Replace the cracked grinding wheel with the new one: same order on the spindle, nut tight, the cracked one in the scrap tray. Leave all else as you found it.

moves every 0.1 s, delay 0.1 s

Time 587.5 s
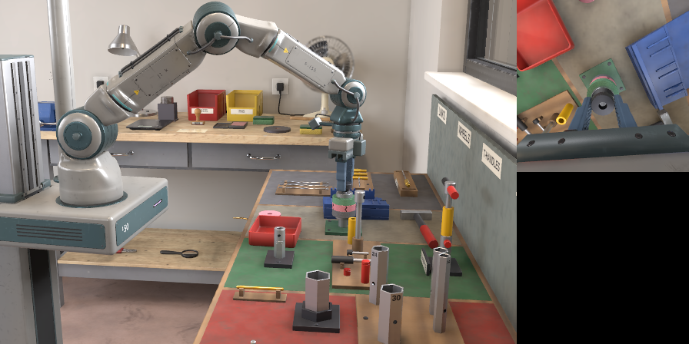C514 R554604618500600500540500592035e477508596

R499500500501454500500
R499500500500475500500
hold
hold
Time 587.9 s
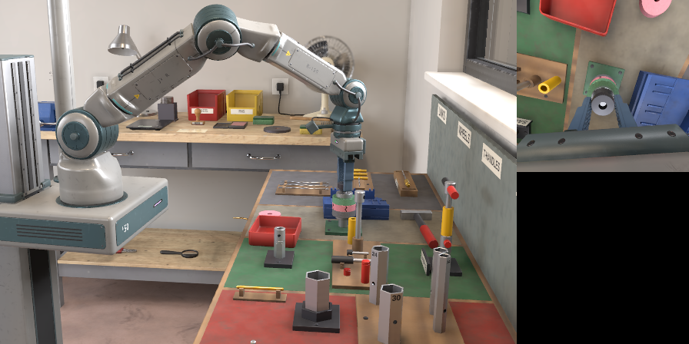C514 R554604618500600500479500598035e478510591

hold
R499501501500501500510
R499501501500501500508
hold
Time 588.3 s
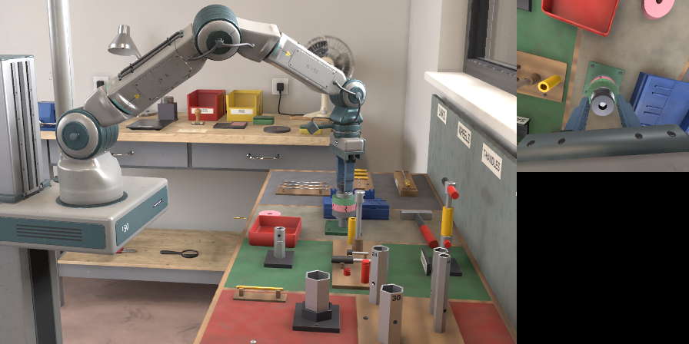C514 R554605619500600500479500598043e478510591

hold
R500499499500512500500
R500499499500534500500
R500500500500551500500
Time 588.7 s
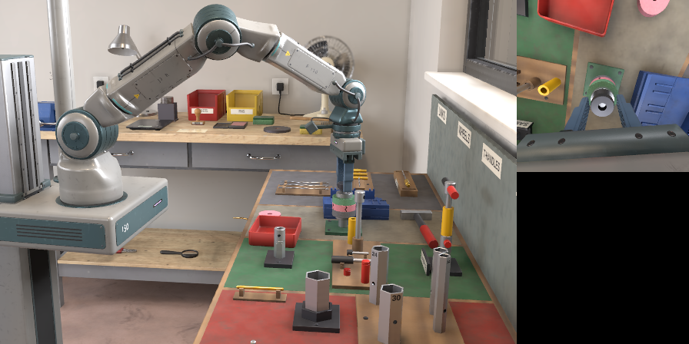C514 R554604618500600500489500599043e478509591

R501500500500558500500
R500500500500559500500
R500499500500559500500
R499500500500559500500
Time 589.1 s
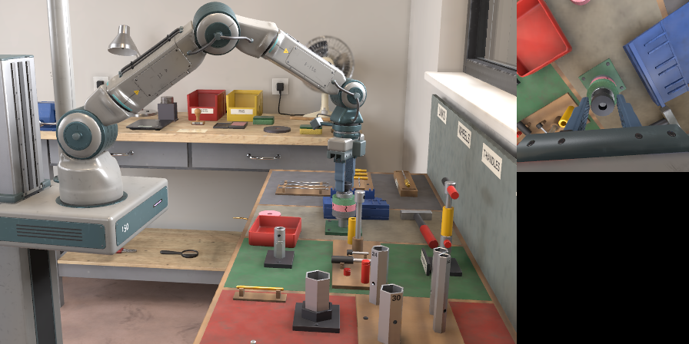C514 R554605618500600500563500577043e477508597

R500500500499559500500
R500500500499559500500
R500499500500558500500
R500500499500558500500
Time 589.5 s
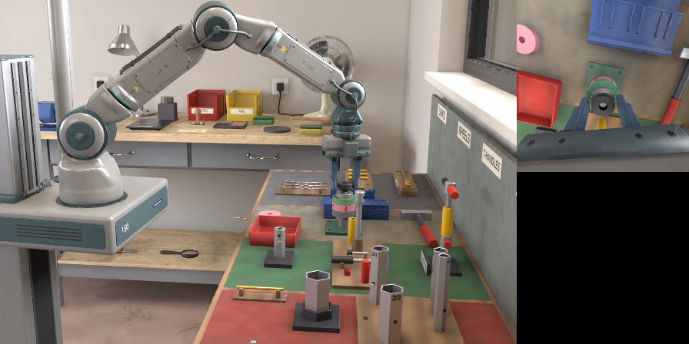C514 R554604619500600500600500507043e477506603

R500500499500558500500
R500500500500559500500
R500500500500559500500
R500500500499559500500
